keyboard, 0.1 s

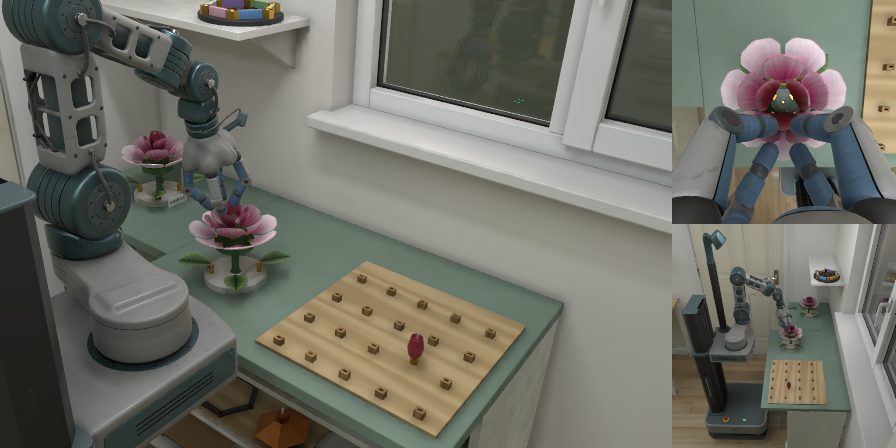R -201 573 1165, 13 97 19, 16 17 -97, 25, tips 0 -22 157, 22 0 157, 0 22 157, -22 0 157. Base. Camera 771, 2 47 88, 100 -4 0

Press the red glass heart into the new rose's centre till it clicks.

> d11 r2 s7 q4 z7 thumb 0 -2 0 index 2 0 0 middle 0 2 0 ring -2 0 0
